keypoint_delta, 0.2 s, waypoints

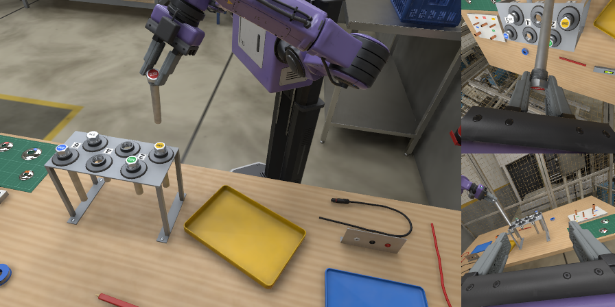R -352 339 1258, -18 7 -98, -97 18 19, 94. L -146 325 584, -50 84 -23, 82 37 -43, 26. Camera 780, 2 68 73, 100 -3 0

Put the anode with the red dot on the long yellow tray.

R500500500 L542531471481499542523516513
